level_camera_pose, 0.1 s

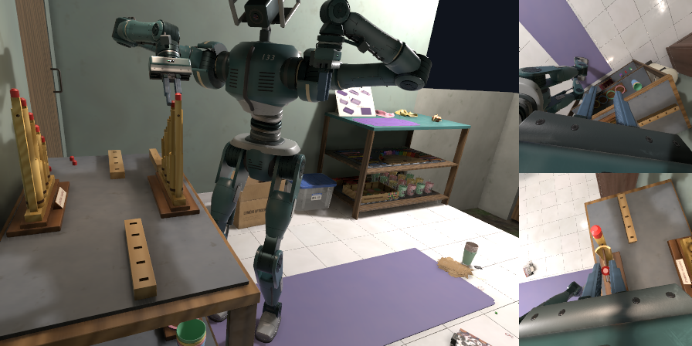R -227 136 935, 22 83 -50, -91 0 -41, 15. L 180 92 927, 0 100 0, -40 0 -92, 31. Base. Camera 456, 3 33 94, 100 -8 0
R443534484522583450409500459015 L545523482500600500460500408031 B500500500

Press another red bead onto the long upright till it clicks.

R443533484522584451409500459000 L545523481500600501460500408031
